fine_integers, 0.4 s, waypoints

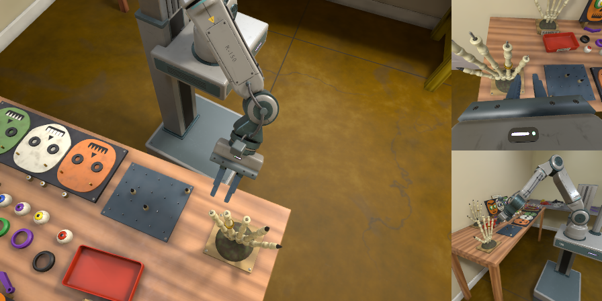R 359 -495 178, -1 -71 -70, -98 -12 14, 24. Base. Camera 474 -728 871, -20 43 -88, 88 48 3
35943,-49452,17754,18782,-15675,6473,2420,0,0,0

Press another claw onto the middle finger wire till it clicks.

21953,-51091,12496,18790,-16242,7104,2420,-8,0,-3
